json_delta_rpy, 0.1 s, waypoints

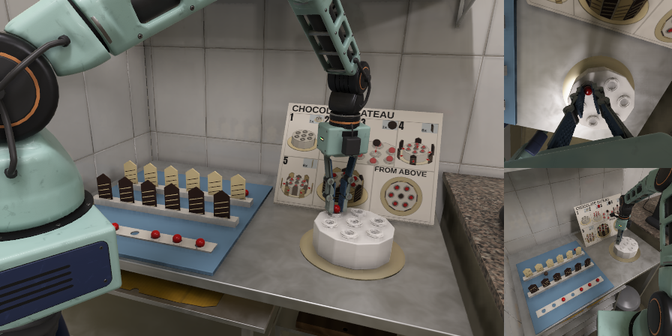R 630 7 896, 1 0 -100, 90 -44 1, 19. Base. Camera -16 -477 1251, 60 73 -33, 78 -63 2

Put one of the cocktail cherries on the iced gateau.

{"arm": {"position": {"x": 0.4, "y": -1.3, "z": -4.0}, "rotation": {"roll": 0.5, "pitch": 0.3, "yaw": -0.2}, "grip": 0.13}, "base": {"forward": 0.7, "left": 0.3, "turn_left": 0.0}}
